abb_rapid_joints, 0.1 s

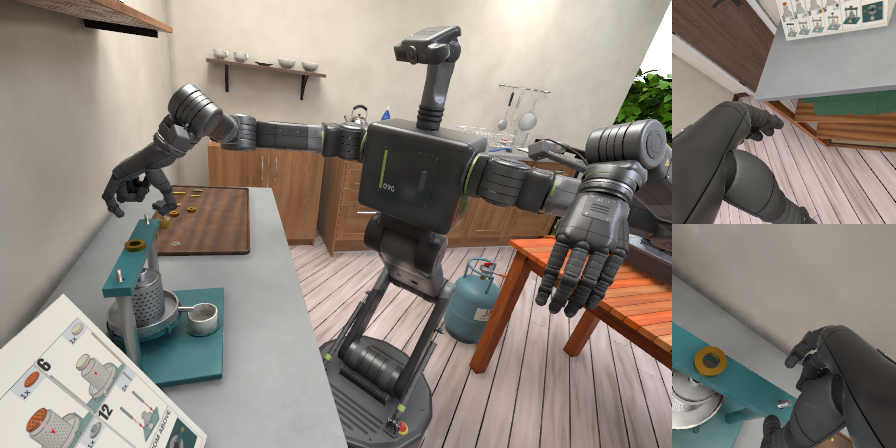R joints 92 40 -71 82 50 -96 70, 615 -294 244, 0 1 -100, 80 -60 0, 37, tips 16 12 115, 15 84 120, 6 43 75, -10 40 66, -21 39 60. L joints 98 93 -62 131 89 -85 38, 344 366 295, 0 0 -100, -100 1 0, 96, tips 15 12 123, 21 -106 124, 4 -106 125, -13 -107 122, -28 -104 102. Torso joints 272. Base. Camera 875 318 535, -76 -49 -42, -59 80 13
T_ROB_R: MoveAbsJ [91.9,40.0,-71.4,81.6,50.1,-96.5,70.3], vmax, fine, tool0;
T_ROB_R: g_MoveTo 37.2;
T_ROB_R: Set_thumb [15.5,11.8,114.6];
T_ROB_R: Set_index [15.0,84.5,120.3];
T_ROB_R: Set_middle [5.9,43.5,74.6];
T_ROB_R: Set_ring [-9.8,40.3,66.0];
T_ROB_R: Set_little [-21.0,38.8,59.9];
T_ROB_L: MoveAbsJ [97.6,93.3,-61.9,130.8,88.6,-85.3,37.6], vmax, fine, tool0;
T_ROB_L: g_MoveTo 96.0;
T_ROB_L: Set_thumb [15.1,12.0,123.1];
T_ROB_L: Set_index [21.1,-105.7,124.2];
T_ROB_L: Set_middle [4.0,-106.2,125.3];
T_ROB_L: Set_ring [-12.5,-106.9,121.6];
T_ROB_L: Set_little [-28.1,-104.4,102.2];
Set_torso [272.2];
Set_base [0.0,0.0,0.0];

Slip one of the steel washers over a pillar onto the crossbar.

T_ROB_R: MoveAbsJ [88.7,49.6,-69.6,90.4,51.4,-95.8,69.7], vmax, fine, tool0;
T_ROB_R: g_MoveTo 26.8;
T_ROB_R: Set_thumb [16.4,18.5,106.9];
T_ROB_R: Set_index [16.1,74.8,107.6];
T_ROB_R: Set_middle [6.6,43.0,74.9];
T_ROB_R: Set_ring [-9.8,40.4,65.4];
T_ROB_R: Set_little [-20.9,39.2,59.6];
T_ROB_L: MoveAbsJ [97.6,93.3,-62.0,130.7,88.5,-85.2,37.5], vmax, fine, tool0;
Set_base [-0.3,-0.1,0.0];
